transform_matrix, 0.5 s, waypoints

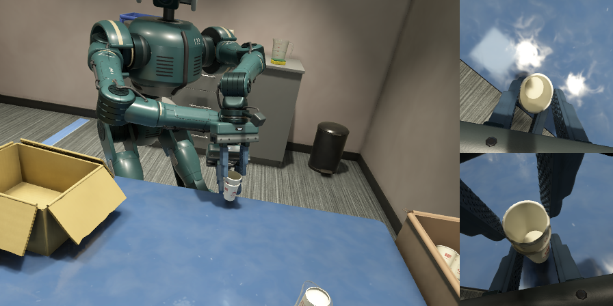R 587 -128 46, 72 -42 -55, -50 -87 0, 34. L 594 -131 101, 30 -10 -95, -28 -96 1, 39. Camera 1135 -669 511, -65 62 -43, 63 76 14
right matrix: 0.481 -0.497 0.722 0.587 -0.272 -0.868 -0.416 -0.128 0.833 0.004 -0.553 0.046; gripper: 0.034
left matrix: 0.913 -0.280 0.297 0.594 -0.262 -0.960 -0.100 -0.131 0.313 0.014 -0.950 0.101; gripper: 0.039

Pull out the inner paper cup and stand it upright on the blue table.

right matrix: 0.483 -0.499 0.720 0.587 -0.273 -0.867 -0.417 -0.128 0.832 0.005 -0.555 0.045; gripper: 0.031
left matrix: 0.913 -0.279 0.298 0.593 -0.261 -0.960 -0.099 -0.131 0.314 0.013 -0.949 0.144; gripper: 0.036
